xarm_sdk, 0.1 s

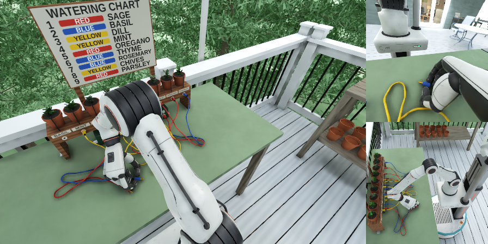R 439 81 -2, -26 -35 -90, -80 61 0, 6, tips 25 47 154, 25 87 156, 9 62 105, -14 57 94, -30 55 85. Base. Head -33 44. Camera 11 113 721, 61 -39 -69, -54 -84 0
arm.set_servo_cartesian([438.8, 80.8, -2.1, -179.9, -25.7, -127.3])
arm.set_gripper_position(39)
arm.move_thumb(24.8, 46.7, 154.4)
arm.move_index(25.1, 86.9, 156.3)
arm.move_middle(9.1, 61.6, 104.7)
arm.move_ring(-14.5, 57.3, 93.9)
arm.move_little(-30.5, 55.4, 84.5)
base.move(0.0, 0.0, 0.0)
head.move(-32.7, 43.9)

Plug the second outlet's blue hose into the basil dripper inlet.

arm.set_servo_cartesian([438.1, 80.4, -3.5, -180.0, -25.8, -127.3])
arm.set_gripper_position(12)
arm.move_thumb(24.4, 48.4, 154.5)
arm.move_index(26.1, 81.9, 156.3)
arm.move_middle(9.0, 61.9, 104.4)
arm.move_ring(-14.6, 57.3, 94.1)
arm.move_little(-30.1, 55.3, 84.1)
